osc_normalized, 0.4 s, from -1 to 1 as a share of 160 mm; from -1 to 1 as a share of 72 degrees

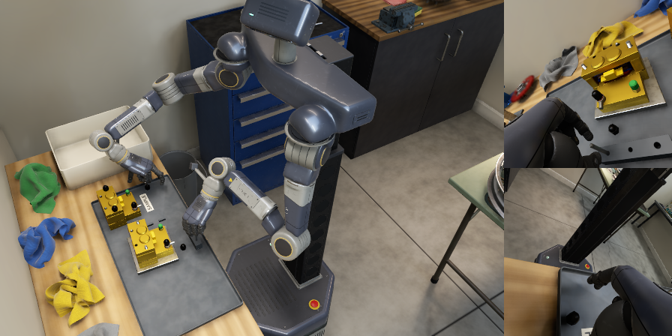R 421 -290 50, 0 0 -100, -87 48 0, 96, tips 15 -12 123, 24 106 124, 6 106 126, -10 40 66, -21 39 59. L 362 34 85, 5 2 -100, -94 -34 -5, 8, tips 15 -30 124, 15 -63 126, 6 -43 74, -10 -40 66, -21 -39 59. Base. Camera 638 915 1272, -34 -62 -71, -88 48 0

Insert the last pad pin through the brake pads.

[0.000, 0.000, 0.000, 0.000, 0.000, 0.000, -0.43, 0.001, 0.133, 0.005, -0.002, -0.103, 0.008, -0.001, -0.108, -0.003, 0.000, 0.000, 0.000, 0.000, 0.000, 0.000, 0.001, -0.003, 0.003, 0.000, 0.000, 0.000, 1.00, -0.001, -0.041, -0.003, 0.009, 0.060, 0.000, 0.000, 0.000, 0.000, 0.000, 0.000, 0.000, 0.000, 0.000, 0.000, 0.000, 0.000, 0.000]
